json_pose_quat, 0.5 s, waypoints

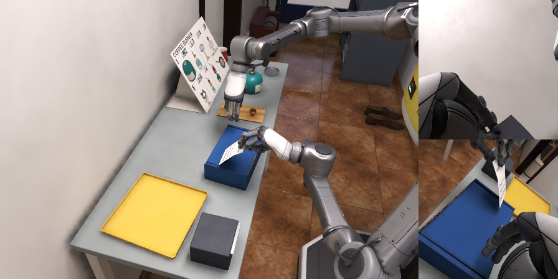R 627 -163 138, -2 -14 -99, 13 98 -14, 58, tips 13 14 134, 26 88 136, 7 88 135, -11 43 72. L 567 63 174, 81 -8 -57, -57 6 -82, 0, tips 18 -45 133, 25 -57 135, 6 -57 134, -11 -47 60. Base. Camera 480 854 875, 19 -74 -65, -97 -24 0
{"right": {"position": [0.627, -0.163, 0.138], "rotation": [0.003, -0.064, -0.995, 0.071], "gripper": 0.058, "thumb": [0.013, 0.014, 0.134], "index": [0.026, 0.088, 0.136], "middle": [0.007, 0.088, 0.135], "ring": [-0.011, 0.043, 0.072]}, "left": {"position": [0.567, 0.063, 0.174], "rotation": [0.311, -0.596, 0.657, -0.341], "gripper": 0.000, "thumb": [0.018, -0.045, 0.133], "index": [0.025, -0.057, 0.135], "middle": [0.006, -0.057, 0.134], "ring": [-0.011, -0.047, 0.060]}, "base": [0.000, 0.000, 0.000]}

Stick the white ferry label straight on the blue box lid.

{"right": {"thumb": [0.012, 0.014, 0.134]}, "left": {"position": [0.591, -0.026, 0.174], "rotation": [0.304, -0.585, 0.667, -0.346], "thumb": [0.014, -0.060, 0.127], "index": [0.023, -0.047, 0.131], "middle": [0.007, -0.051, 0.131]}}
